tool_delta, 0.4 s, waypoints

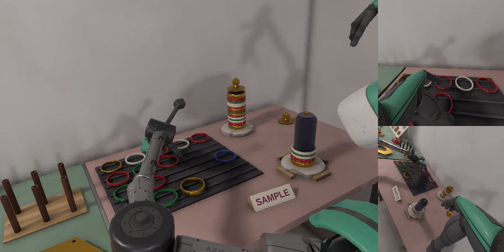R 446 142 713, 1 100 0, -81 1 58, 96, tips 15 -12 123, 21 106 124, 4 106 125, -13 107 122, -28 104 102. L -110 446 827, 31 82 48, 78 8 -63, 86, tips 15 4 125, 23 -96 127, 6 -98 126, -10 -40 66, -21 -39 59. Base. Camera 507, -4 41 91, 100 9 0

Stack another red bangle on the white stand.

L479504526500500500501t500500500i501496499m500500500r500499500l500500500
